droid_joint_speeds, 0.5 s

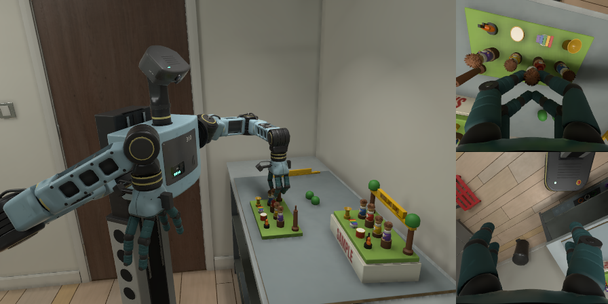R joints 118 102 -87 134 -71 115 127, 279 -369 270, 0 0 -100, 0 100 0, 112, tips 19 -66 131, 19 66 131, -19 66 131, -19 -66 131. L joints 59 75 -62 130 83 -93 2, 368 271 120, 1 -1 -100, -64 77 -1, 12, tips 19 13 130, 19 -15 130, -19 -5 128, -19 6 127. Torso joints 675. Base. Camera 675 -825 652, -41 86 -30, 91 41 -5

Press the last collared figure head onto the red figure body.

[0.00, 0.00, 0.00, 0.00, 0.00, 0.00, 0.00, 0.00, 0.000, 0.000, 0.000, 0.000, 0.000, 0.000, 0.000, 0.000, 0.000, 0.000, 0.000, 0.000, -0.06, 0.06, -0.02, 0.01, -0.05, 0.08, 0.05, 1.00, 0.000, 0.000, 0.000, 0.000, 0.000, 0.000, 0.000, 0.000, 0.000, 0.000, 0.000, 0.000, 0.000, 0.000, 0.000, 0.000]
